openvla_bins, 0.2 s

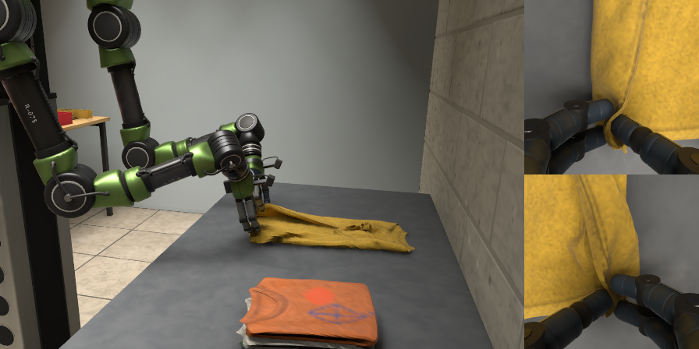R -21 132 1142, 24 93 27, -12 31 -94, 0, tips 0 -8 143, 12 7 145, -12 8 145. L 1 93 1290, 22 96 16, -19 20 -96, 0, tips 0 7 143, 12 -7 145, -12 -8 145. Base. Camera 1268, 1 -97 -26

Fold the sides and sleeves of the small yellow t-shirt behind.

120 128 131 129 128 129 1 128 128 128 128 128 128 128 128 128 120 129 127 128 126 127 0 128 128 128 128 128 128 128 128 128 128 128 128
